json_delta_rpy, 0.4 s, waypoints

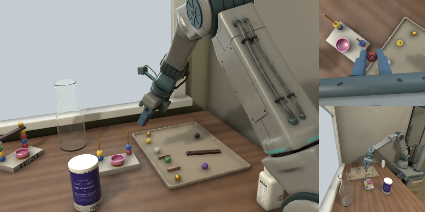R 683 103 143, 37 34 -86, 68 -74 0, 20. Base. Camera -185 346 541, 88 -30 -36, -33 -94 -2

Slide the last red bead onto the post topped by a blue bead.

{"arm": {"position": {"x": -4.3, "y": 41.8, "z": 2.0}, "rotation": {"roll": 0.0, "pitch": 0.0, "yaw": -8.4}, "grip": 0.15}}
